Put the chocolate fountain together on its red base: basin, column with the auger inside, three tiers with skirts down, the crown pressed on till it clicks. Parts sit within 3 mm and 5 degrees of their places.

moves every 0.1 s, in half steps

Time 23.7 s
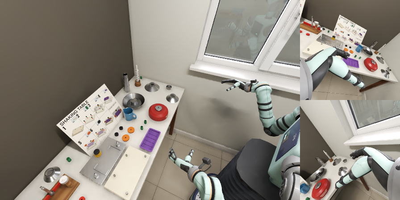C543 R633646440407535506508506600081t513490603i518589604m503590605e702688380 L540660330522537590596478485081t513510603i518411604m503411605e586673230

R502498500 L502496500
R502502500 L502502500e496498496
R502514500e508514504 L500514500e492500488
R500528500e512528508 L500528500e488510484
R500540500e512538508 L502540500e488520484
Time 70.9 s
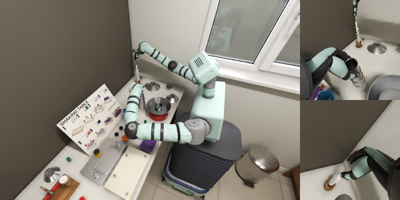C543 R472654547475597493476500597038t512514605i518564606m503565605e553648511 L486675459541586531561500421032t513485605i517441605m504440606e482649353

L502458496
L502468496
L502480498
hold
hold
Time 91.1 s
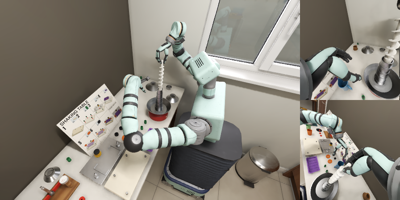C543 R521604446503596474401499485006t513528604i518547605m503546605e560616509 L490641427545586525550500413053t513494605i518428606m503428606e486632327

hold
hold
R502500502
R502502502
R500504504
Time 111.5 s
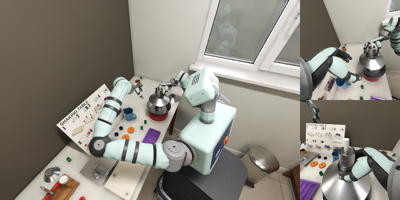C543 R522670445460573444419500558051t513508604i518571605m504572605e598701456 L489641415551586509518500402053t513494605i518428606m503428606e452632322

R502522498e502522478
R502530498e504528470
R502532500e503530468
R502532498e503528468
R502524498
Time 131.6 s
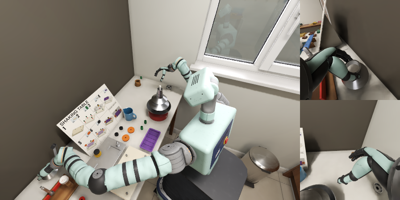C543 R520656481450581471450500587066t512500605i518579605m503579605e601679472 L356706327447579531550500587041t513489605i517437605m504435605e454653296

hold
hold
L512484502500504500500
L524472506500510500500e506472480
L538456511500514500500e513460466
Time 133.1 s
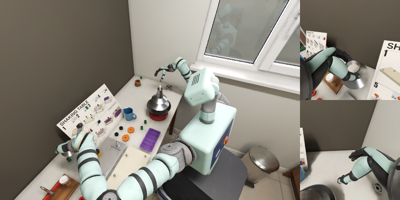C543 R520656481450581471450500587066t512500605i518579605m503579605e601679472 L398664342469579552588503547041t513489605i517437605m504435605e473624269

L581436539498530498500
L581440541498530500500
L581444543500530500500
L583448545500528500500
L585452549498530500500
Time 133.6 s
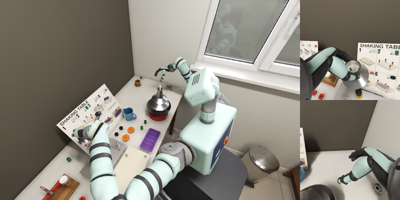C543 R520656481450581471450500587066t512500605i518579605m503579605e601679472 L421650354483580557597505522041t513489605i517437605m504435605e480619265

L585454551498530498500
L585458553500530498500
L585462555500530500500
L585464557498530500500
L585468559498530500500
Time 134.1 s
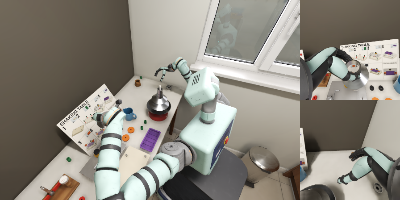C543 R520656481450581471450500587066t512500605i518579605m503579605e601679472 L444640369499582558600505495041t513489605i517437605m504436605e476620268

L585472561500530500500
L585476565500530498500e447514559
L583480565498528498500
L583482567498530500500
L583484569500530500500
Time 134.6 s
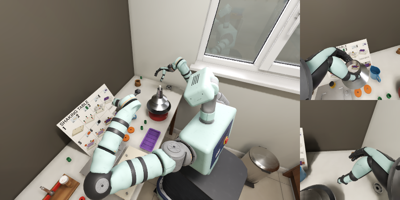C543 R520656481450581471450500587066t512500605i518579605m503579605e601679472 L468636387515583554594505468041t513489605i517437605m504436605e462623285

L581488569500528500500
L579490571500528500500
L577492573500530500500
L577494573500530500500
L575496573500528500500
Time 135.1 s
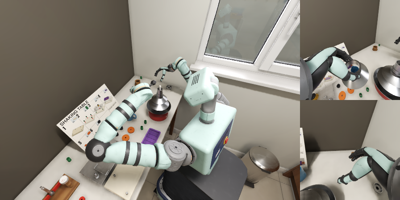C543 R520656481450581471450500587066t512500605i518579605m503579605e601679472 L490634407528584547582504443041t513489605i517437605m504436605e455622313

L573498575500528500500
L569500575500528500500
L563500573500526500500
L553500565502522498500e513522582
L545500555502518498500e513524568
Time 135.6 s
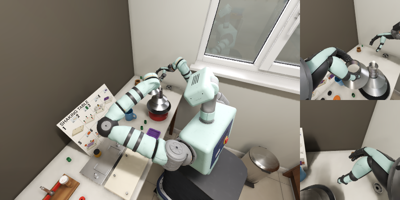C543 R520657481450581471450500587066t512500605i518579605m503579605e601679472 L507635427538584538566503425041t513489605i517437605m504436605e457624339

L539500549502516500500e517520562
L537500549502516500500
L537500551502518500500
L535502551500516500500
L531510544500514498500
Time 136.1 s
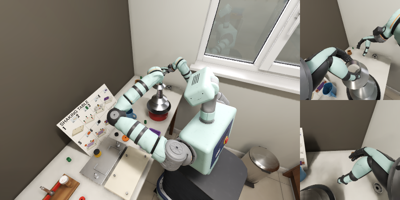C543 R520656481449581471450500587066t512500605i518579605m503579605e601679472 L519637441543585530553503415041t513489605i517437605m504436605e464627356

L525522536502512498500
L512536520
L502546504502502500500
L498542496
L498532494
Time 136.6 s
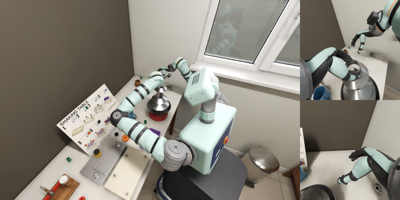C543 R520656481449581471450500587066t512500605i518579605m503579605e601679472 L521647445545585528549503413041t513489605i517437605m504436605e465635360

L500516496
hold
hold
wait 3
L498498494
L498498492
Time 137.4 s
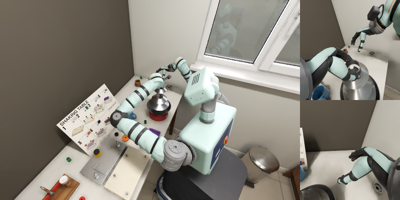C543 R520656481449581471450500587066t512500605i518579605m503579605e601679472 L521649445545585529549503413041t513489605i517437605m504436605e464637360

hold
hold
L500498496
L498502496
L498508498498500502500
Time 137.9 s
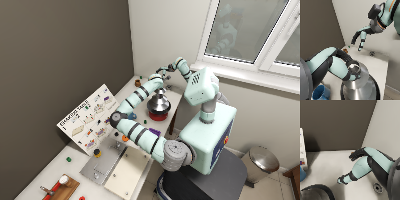C543 R520656481449581471450500587066t512500605i518579605m503579605e601679472 L521650444545585528549503413041t513489605i517437605m504436605e464637359

L500510498
L500512496
L500520496
L500524496
L500526496e498532500
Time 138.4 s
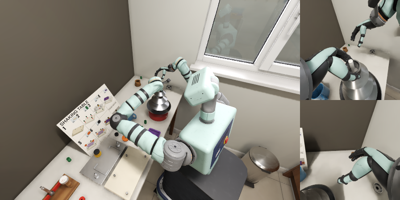C543 R520656481449581471450500587066t512500605i518579605m503579605e601679472 L521656444544585528549503413041t513489605i517437605m504436605e463640360

L498524496
L500518496
L500512496
L500504496
hold
hold
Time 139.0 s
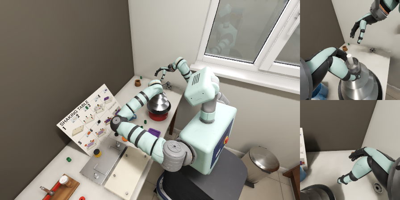C543 R521656481449581471450500587066t512500605i518579605m503579605e601679472 L520660444544585528549503413041t513489605i517436605m504435605e463645359

R504504504500506500500t501494500i500506500m500506500 Lt500487499i500508499m500505499
R510512512500512500500 L500498498t499500500i500500501m500501500
R518522520500520500500 Lt500501500i500499500m500499500
R524530530500526500500 Lt500501500i500499500m500498500
R529536536500530498500e520528488 Lt500501500i500498499m500497500
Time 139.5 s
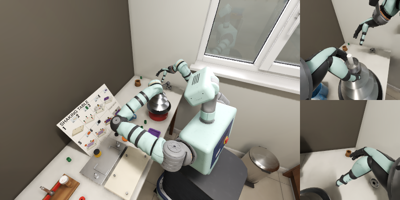C543 R524662487446581478463500593078t513494605i518585605m503584605e606682470 L520660444544585528549503413045t513492605i518435606m504434605e463645359

R531540538500534498500 L498494496t500502500i500497500m500497500
R529540538500536498500 L490488492t500507500i500490500m500492500
R529538538500536498500 L482480486m500491500
R529538538502536498500 L474474478t500504500i500493500
R529540540502534498500e510526482 L466470473
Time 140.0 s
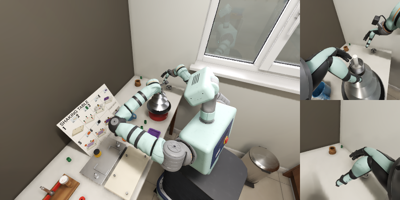C543 R532674499442582497496501600078t513494605i518585605m503584605e612689467 L517657442544585528550503413061t513498605i518425606m504425605e461643356

R529540540500534500500 L460468471
R529540538500536500500 L457470467
R529542538502536498500 L445470461
R527540538502536498500 L437470455
R527540538500536498500 L439472457
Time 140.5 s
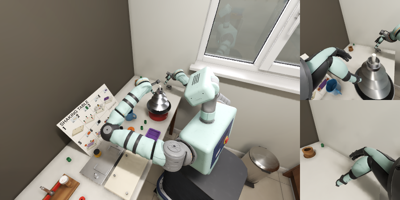C543 R541686512445582516529501596078t513494605i518585605m503584605e615695462 L503649433544585528549503413062t513498605i518424606m504424605e455640343

R527542538500534498500 L447476463
R527544538500534498500 L462482473500500500500
R527544538500536498500 L478488482
R527544538502536498500 L490492490
R525544536502534500500e490506498
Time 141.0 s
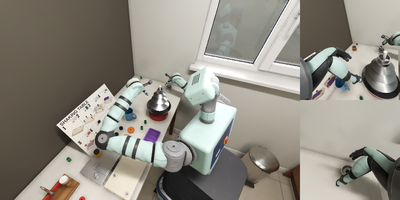C543 R549699524454583533559500581078t513494605i518585605m503584605e613699459 L493645427544585528549503413062t513498605i518424606m504424605e453639334

R520548530500528500500e492504498
R516548522500522498500e492504496
R510540512500514500500
R504530504502506500500
R502516498
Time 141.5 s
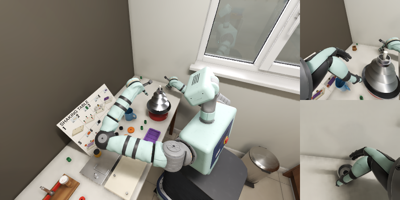C543 R553712530461583540572500569078t513494605i518585605m503584605e613700458 L493645427544585528549503413062t513498605i518424606m504424605e453639334

R502502496500500500500 L500498498
hold
hold
R500496498
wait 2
R498494496 L502498498
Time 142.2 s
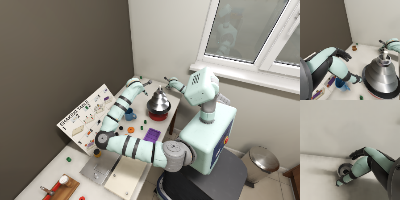C543 R553712529461583540572500569078t513494605i518585605m503584605e613701458 L493645427544585528549503413062t513498605i518424606m504424605e453639334

hold
hold
hold
R502506498t500504500i500495500m500495500
R502518498
R502522500t500504500i500495500
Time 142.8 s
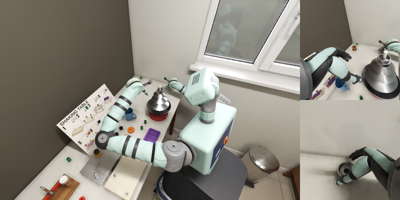C543 R552714529461583540572500569071t513497605i517581605m503581605e613701457 L493646427544585528549503413062t513498605i518424606m504424605e453639334

R502524500t500503500i500496500m500495500
R502522498t500504500i500495500m500495500
R502518498m500495500
R502508498t500503500i500496500m500495500
R502500498t499503500i500496500m500495500
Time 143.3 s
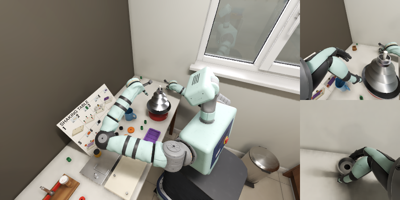C543 R553720530461583541572500569060t513502605i517575605m504575605e614702456 L493646427544585528549503413062t513498605i518424606m504424605e453639334

Rt499503500i500495500m500495500
Rt500503500i500496500m500495500
Rt500503500i500495500m500495500
Rt500503500i500495500m499495500
Rt500503500i500495500m499495500
Rt500500499i501500500m499495500
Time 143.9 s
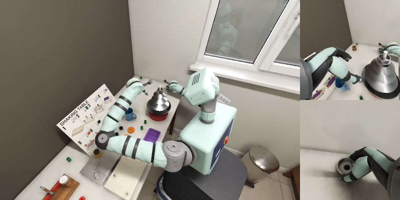C543 R553720530461583541572500569049t513506605i517567605m504569605e614702456 L493646427544585528549503413062t513498605i518424606m504424605e453640334

Rt500498500i500501500m500495500
Rm500495500
Rm500495500
Rm499495500
Rm499495500
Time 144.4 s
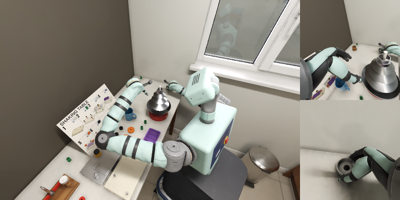C543 R553720530461583541572500569050t512504605i517568605m504564605e614702456 L493646427544585528549503413062t513498605i518424606m504424605e453640334

Rt500499500m499498500
Rt501513500i500492499m500497499
Rt502527497i500483497m500493498
Rt503536492i500477494m500489496
Rt502532493m500488497
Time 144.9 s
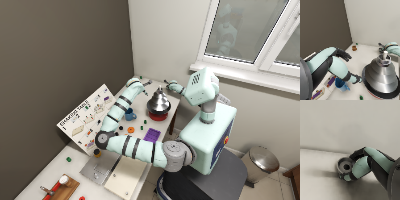C543 R553720530461583541572500569041t513510605i518564605m504562604e614702456 L493646427544585528549503413062t513498605i518424606m504424605e453640334

Rt502534491i499476494m500484496
R500496498
R500486498e500494506
R500476498i499477493e498492508
R502464498t501528494i499482495m501488496e492492508
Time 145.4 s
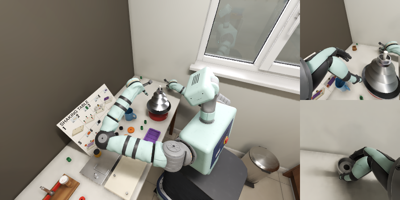C543 R553717530461583540572500569041t513509605i517563605m503561605e614701457 L493646427544585528549503413062t513498605i518424606m504424605e453640334

R502456498t500525495i500484496m501489497e490492508
R500462498
R500472498
R500482498
hold
